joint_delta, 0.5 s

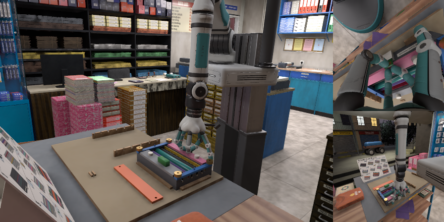R joints -47 45 132 -128 3 154, 311 253 59, 8 2 -100, 93 35 9, 11, tips 0 -13 132, 89 -29 145, 9 11 132, -8 11 132, -89 -29 145. Torso joints 886. Base. Camera 689 1080 485, -30 -91 -27, -95 31 2

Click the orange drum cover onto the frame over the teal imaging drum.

R497479512636496367502t500499500i513496493m501501500r499501500l487495493
